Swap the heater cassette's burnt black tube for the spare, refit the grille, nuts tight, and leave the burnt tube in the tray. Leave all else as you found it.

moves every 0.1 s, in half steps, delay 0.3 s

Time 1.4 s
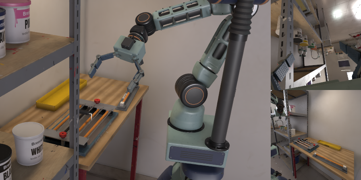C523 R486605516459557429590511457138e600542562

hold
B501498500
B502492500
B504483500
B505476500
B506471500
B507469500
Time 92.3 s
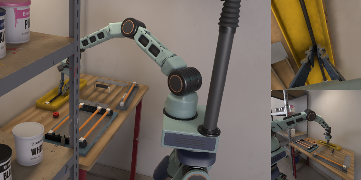C523 R414692687469595510410468528011e505589641

hold
hold
hold
hold
hold
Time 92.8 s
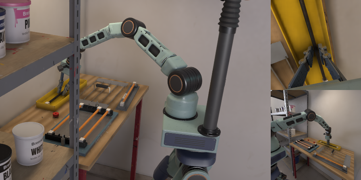C523 R414692687469595510410467528022e505589641

R510474497
R522448494498500501512
R546434499496498500500
R571444503495496499500
R591464510496496500500
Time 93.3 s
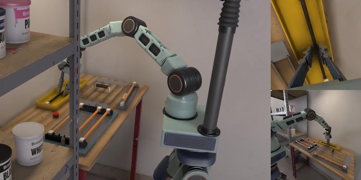C523 R415689686469595510410468528022e506587641

R603482515494496501500
R609494518493496500500
R608496519493496500500
R609496518495494499500
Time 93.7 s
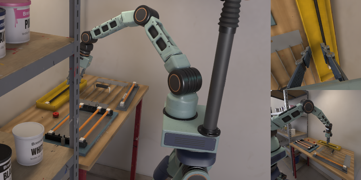C523 R432679687468595506409468526034e519574642

R609496518495496499500
R607498517493496500500
R605498518493496500500
R609498518495496499500
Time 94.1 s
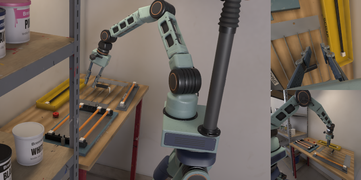C523 R456678690468595501408469525034e537567645

R609498518495496499500
R605496518495496499500
R605498518493496500500
R601498516493496500500
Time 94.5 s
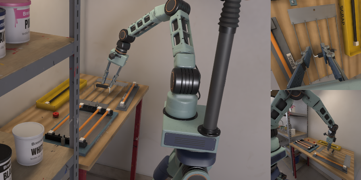C523 R479677694468595497408470523034e553563646

R597498516495496499500
R571498512496496500500
R549500509496496500500
R526500506
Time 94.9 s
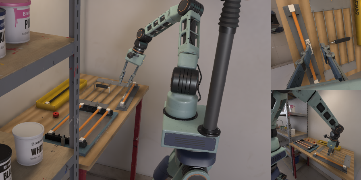C523 R502677697468594492407471522034e568563645

hold
R500500500499500498500
hold
hold
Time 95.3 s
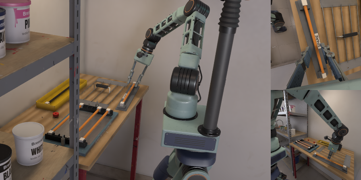C523 R512676698468594489407471521034e575563645

R493524495
R487546489
R484552488
R488542491
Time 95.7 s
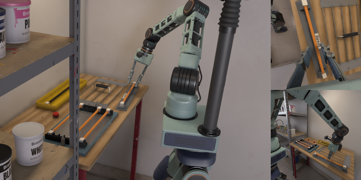C523 R511677698469594489406471521034e575564645

R490536494
R490530494
R494516497
R499506498
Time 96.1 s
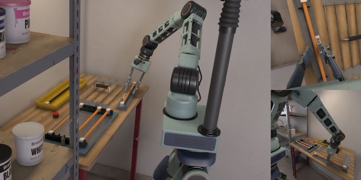C523 R508687696469594488406472521034e573568649

hold
R500500500500498500466
hold
R500500500500500500500
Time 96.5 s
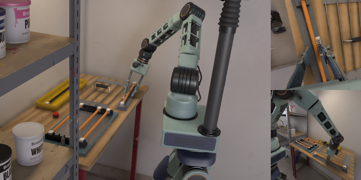C523 R507690696469594488406471521034e572569650

hold
hold
hold
hold
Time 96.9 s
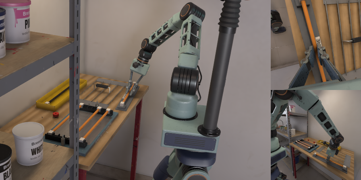C523 R507690696469594488406471520011e572570651

hold
R500478500
R499452498
R492430486500502500500
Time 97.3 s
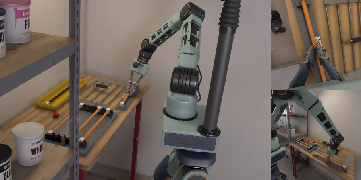C523 R507690696469594488406471520010e572570650

R481428472
R465446444500502500500
R452472421
R445490409500502500500
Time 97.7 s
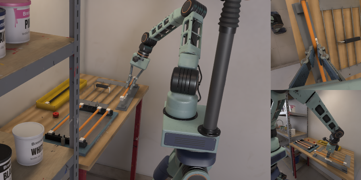C523 R506679694469594489407471521010e572564646

R444496407
R445500409498502501500
R445500409
R445500409
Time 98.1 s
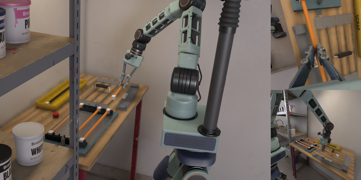C523 R496674677469594490407471523010e568555636

R444498407500502500500
R444498407
R448498410
R446500411498502501500
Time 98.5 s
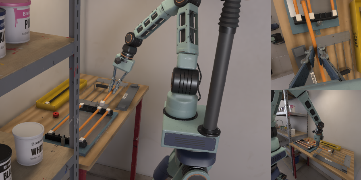C523 R483674657468594490407471524010e560549629

R445500409
R445500409
R447500408498502501500
R444500407
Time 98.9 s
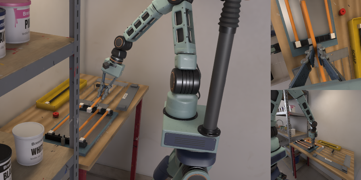C523 R471674638468594491408471525010e551546622

R445500409500502500500
R447500413
R451504420500502500500
R462518439
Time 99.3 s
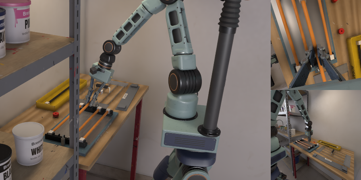C523 R458674618468594491408471527010e541544615

R477532460
R488540479498500501500
R498536492
R502522499
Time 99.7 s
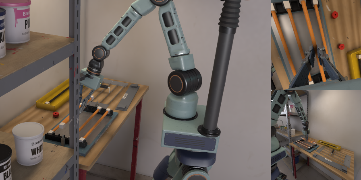C523 R449676603468594492408471528010e530544607

R500506500
hold
hold
R502502503
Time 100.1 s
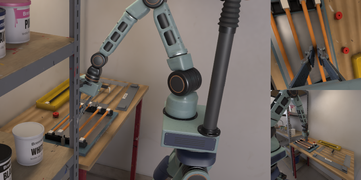C523 R448683601468594491408471528010e524547608

R503504505
R503510505
R501516502
R500518500
R500514500
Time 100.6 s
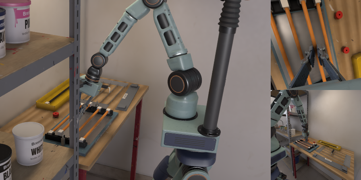C523 R448683601468594491408471528010e524548609

R500508500
hold
hold
hold
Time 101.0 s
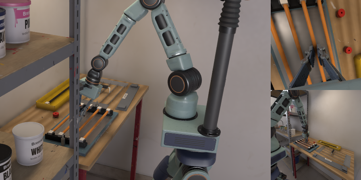C523 R448687602468594491408471528010e522549610

R500502500
R500506500498500501500
hold
hold
R500504500499500498512
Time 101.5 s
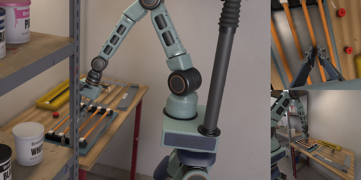C523 R448687602467594491409471528010e521550610

hold
R500504500500500500500
hold
hold
hold
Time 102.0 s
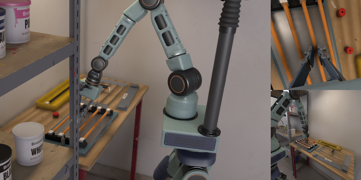C523 R448688602468594490408472529017e521550611

R508474502500504500500
R518446508499508498500
R527430523496520498500
R530434540494530497524
